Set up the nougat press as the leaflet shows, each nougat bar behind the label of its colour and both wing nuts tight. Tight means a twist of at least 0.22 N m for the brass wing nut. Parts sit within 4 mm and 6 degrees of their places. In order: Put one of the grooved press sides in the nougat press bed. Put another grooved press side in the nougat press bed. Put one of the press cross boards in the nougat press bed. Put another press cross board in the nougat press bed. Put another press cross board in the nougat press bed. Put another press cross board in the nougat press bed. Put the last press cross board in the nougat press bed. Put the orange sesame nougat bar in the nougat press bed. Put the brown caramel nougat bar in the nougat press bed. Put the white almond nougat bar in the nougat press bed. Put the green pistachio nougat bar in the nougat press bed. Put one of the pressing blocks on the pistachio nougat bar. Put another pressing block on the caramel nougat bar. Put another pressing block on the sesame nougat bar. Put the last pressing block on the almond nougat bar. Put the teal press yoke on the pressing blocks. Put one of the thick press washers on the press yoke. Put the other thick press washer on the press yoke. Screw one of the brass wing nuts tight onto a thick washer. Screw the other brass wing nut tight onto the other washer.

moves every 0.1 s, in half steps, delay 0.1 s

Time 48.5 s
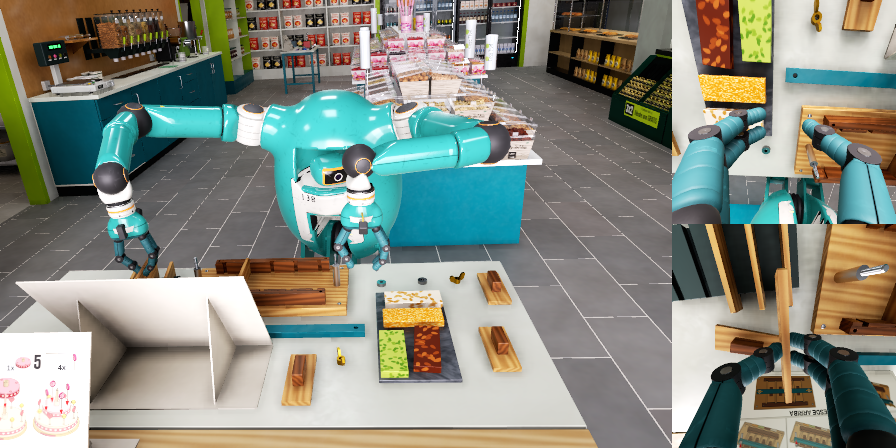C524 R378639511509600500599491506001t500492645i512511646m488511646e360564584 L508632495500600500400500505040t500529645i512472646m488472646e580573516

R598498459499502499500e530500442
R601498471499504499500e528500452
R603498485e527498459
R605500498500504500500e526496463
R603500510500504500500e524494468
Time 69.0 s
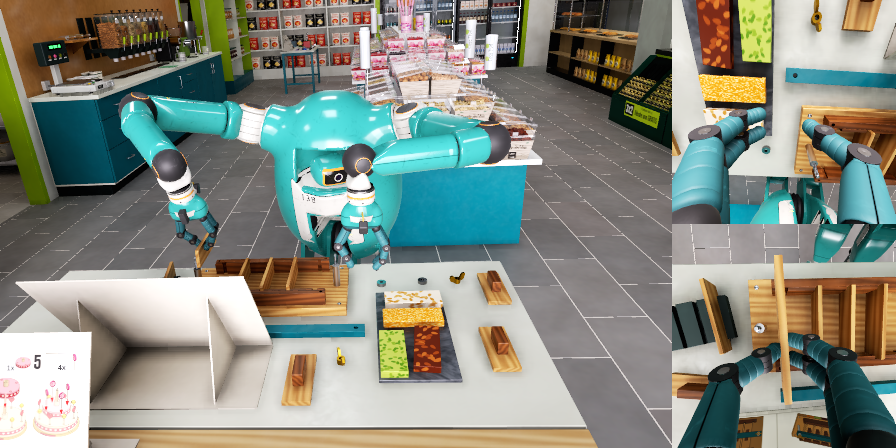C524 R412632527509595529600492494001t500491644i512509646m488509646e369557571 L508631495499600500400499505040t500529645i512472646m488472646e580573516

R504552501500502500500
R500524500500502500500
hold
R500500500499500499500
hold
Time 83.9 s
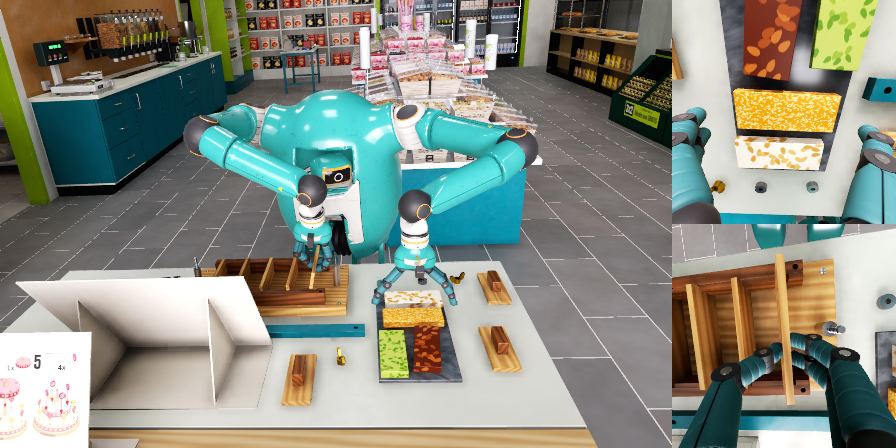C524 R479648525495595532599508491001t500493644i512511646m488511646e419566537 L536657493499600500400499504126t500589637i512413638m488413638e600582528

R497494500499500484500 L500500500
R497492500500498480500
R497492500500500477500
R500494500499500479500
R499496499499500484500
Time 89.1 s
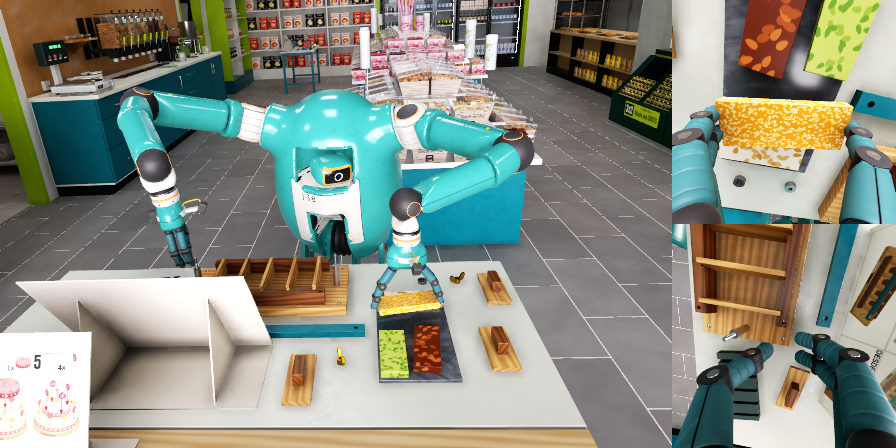C524 R403630508511599507510506401023t500479645i512520647m488519647e371553571 L530654493500600500402500482126t500575645i512425646m488425646e597583526

R407494480494544517500 L411464512500438500500
R435510486496532513500 L405480512500438500500e427504460
R463518491497520508500 L401480511499438501500
R484518499499510504500 L402490515500438500500
L404496517500438500500
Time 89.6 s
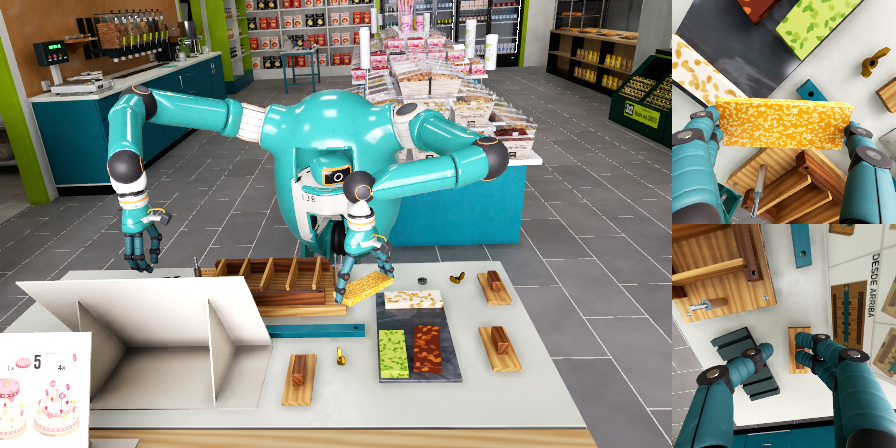C524 R384632504501600501479501402023t500479645i512520647m488519646e369552574 L505646496500600500428500431126t500575645i512425646m488425646e580582516

L405494518499438501500
L404494522499438501500
L405496527499438501500
L404494531499442501500t500457506i500535507m500535507
L404494534500458500500
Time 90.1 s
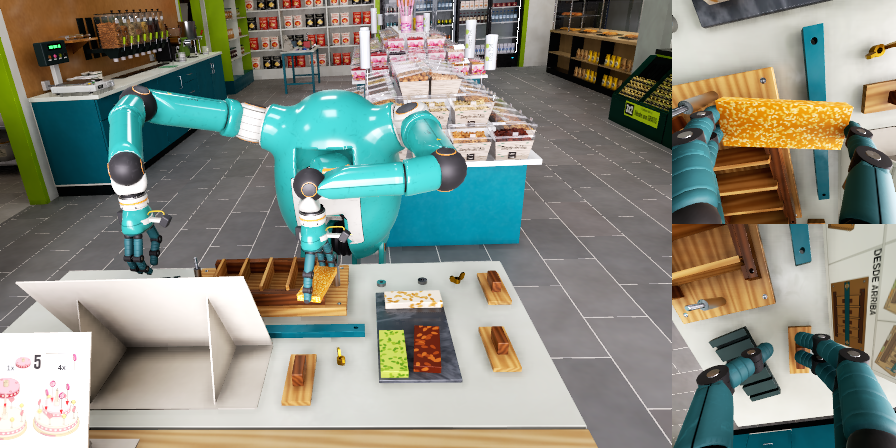C524 R384632504500600501478501402023t500479645i512520647m488519647e369552574 L479645502500600500478500402126t500575645i512425646m488425646e556586510

L402494538500476500500
L402494544499490501500
L404494548
L405494552
L406494553
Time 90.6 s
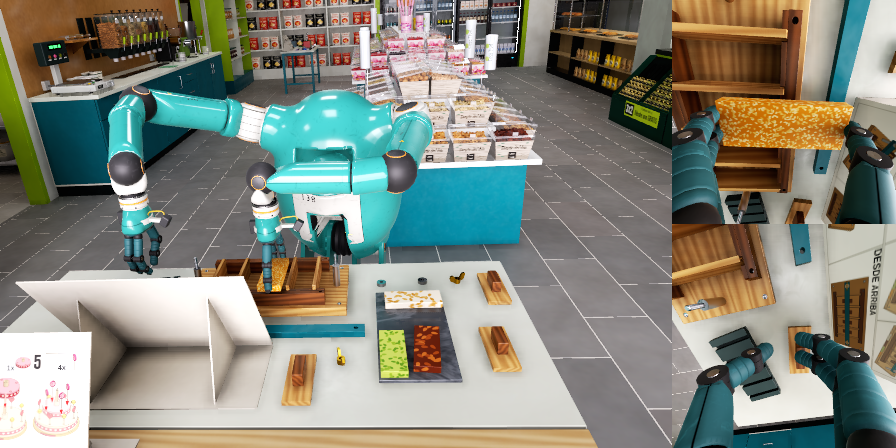C524 R384632504500600501478501402023t500479645i512520647m488519647e369552574 L454644512500600500494500400126t500575645i512425646m488425646e529586512

L406496556
L406498556
L411502555
L419508549
L443520534
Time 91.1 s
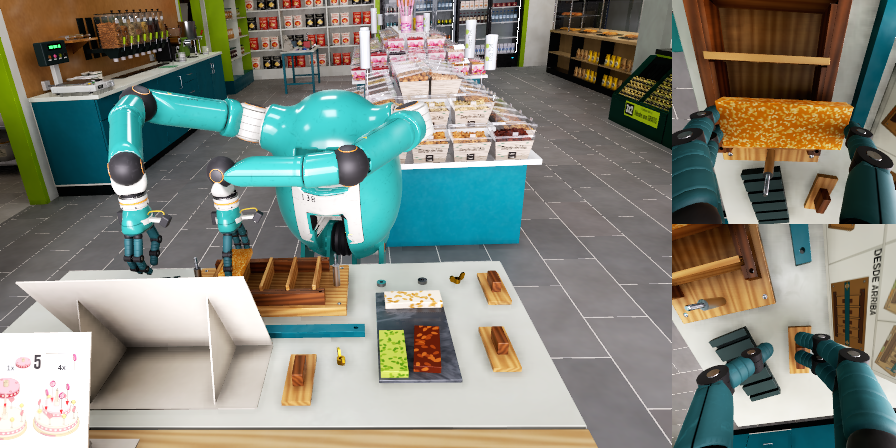C524 R384632504500600501478501402023t500479645i512520647m488519647e369552574 L429643528501600500494500400126t500575645i512425646m488425646e503585523

L470526518
R501500499 L490518507
L497506503
Lt500458506i500536507
hold
L501500499500498500500
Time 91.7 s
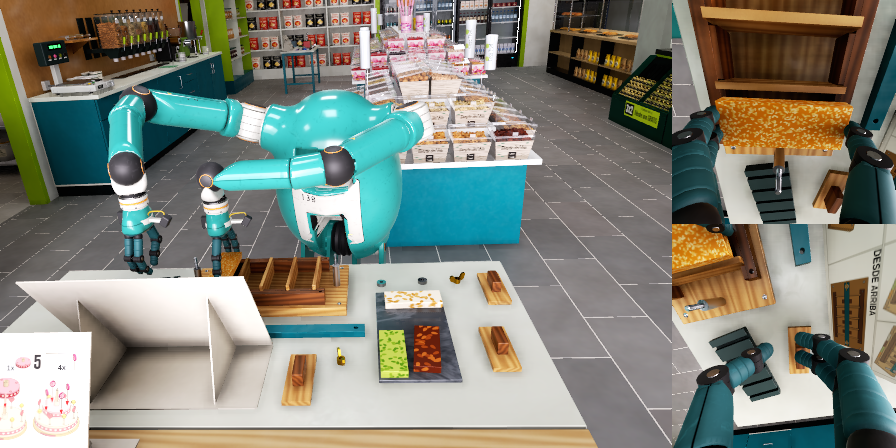C524 R384632504500600501478501402023t500479645i512520647m488519647e369552574 L420648533500600500494500400126t500575645i512425646m488425646e495587530

L504502501
L504506504
L506508506500498500500
L506508506
L504508501
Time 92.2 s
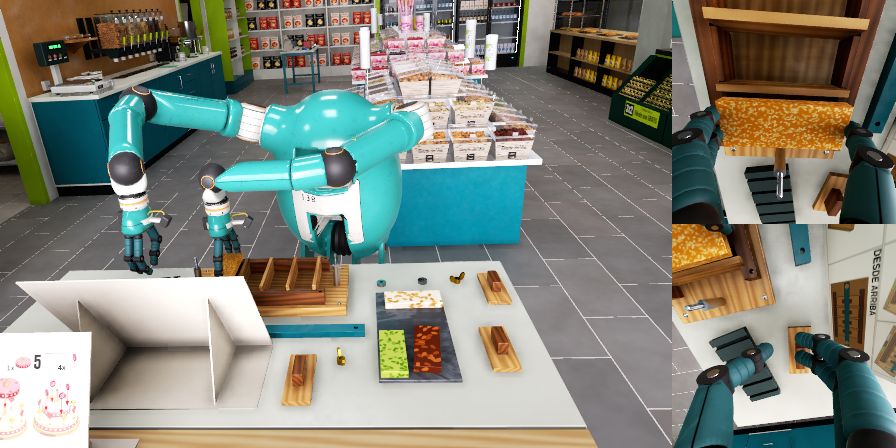C524 R384632504500600501478501402023t500479645i512520647m488519646e369552574 L421649533500600500495500400126t500575645i512425646m488425646e496587529

L500510500
L499510499
L500510500
L500510500
L500510500
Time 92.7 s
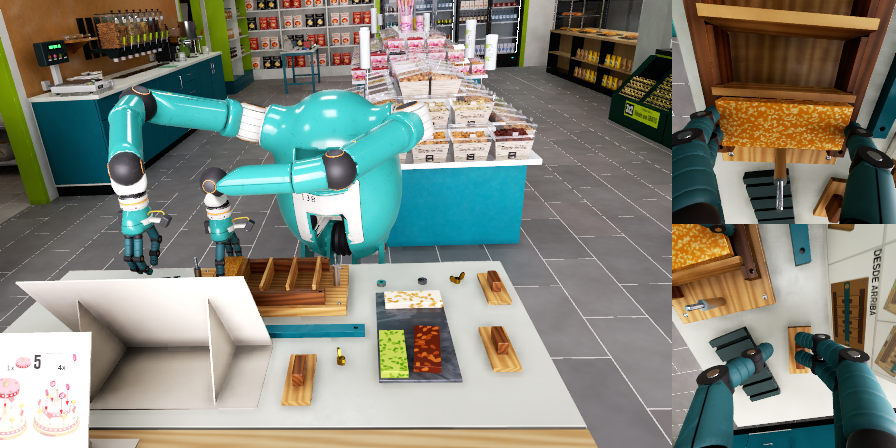C524 R384632504500600501478501402023t500479645i512520647m488519647e369552574 L422652533500600500496500400126t500575645i512425646m488425646e496589529

L500510500
L500510500
hold
hold
L500500500t500459506i500537507
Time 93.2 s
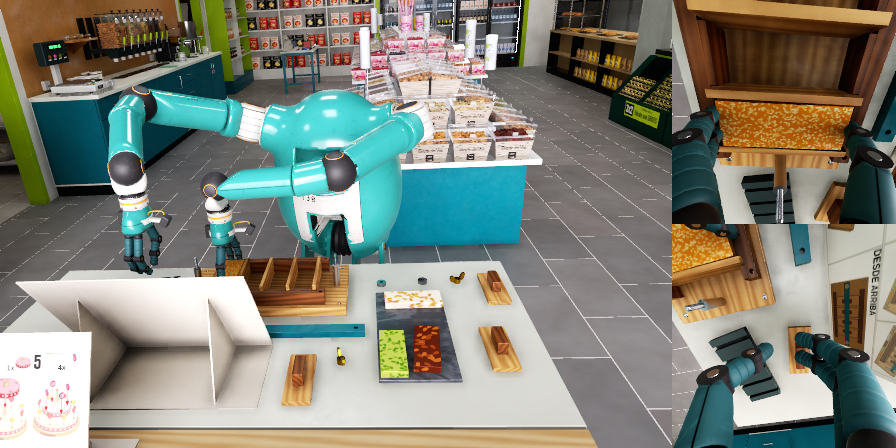C524 R384632504500600501478501402023t500479645i512520647m488519647e369552574 L422654534500600500496500400126t500575645i512425646m488425646e496590530

hold
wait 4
L500500500499500499500t500478506i500520506m500519506
L500498500t500498501i500502501m500502501
Lt500501500i500499500m500499500
Lt500502500i500498499m500498499
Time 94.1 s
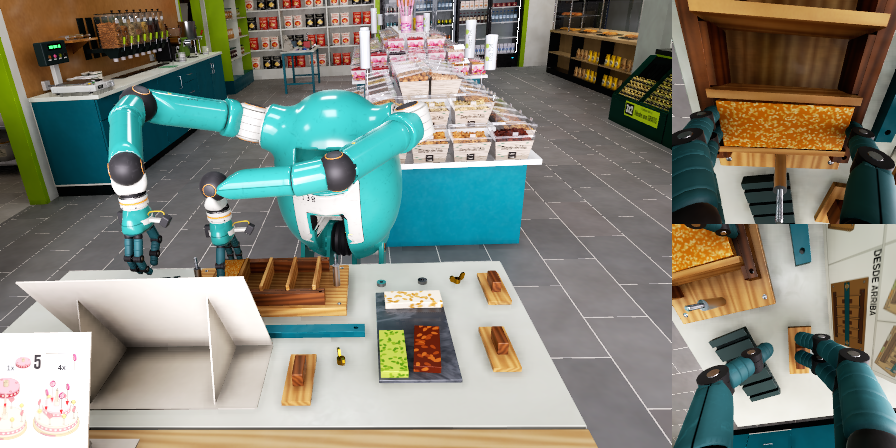C524 R384632504500600501478501402023t500479645i512520647m488519647e369552574 L422654534501600500496500400126t500578644i512425646m488425646e496590530

Lt500502499i500497498m500497498
L501496499t500506496i500493496m500493496
L507478496t500510493i500489493m500489493
L518460490
L547464473
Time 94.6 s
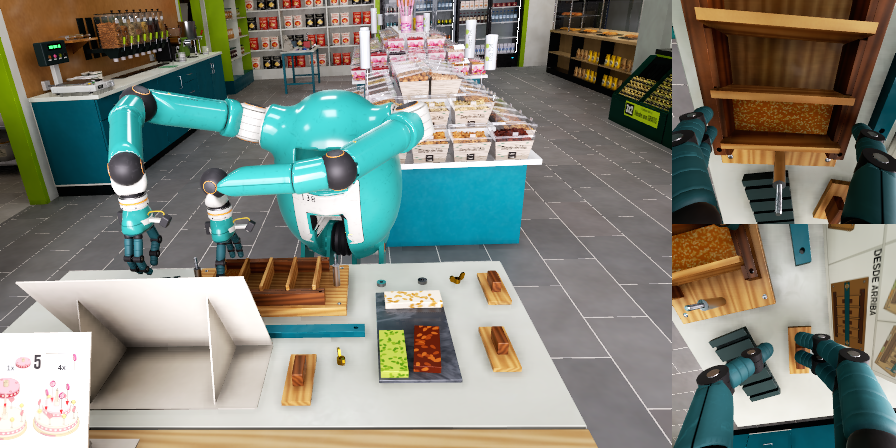C524 R384632504501600501478501402023t500479645i512520647m488519646e369552574 L423651533501600500496500400126t500586639i512416641m488416641e496589529

L577478455501502499500
L591490447503504500500
L594496444
L594500444501502499500
L595504445
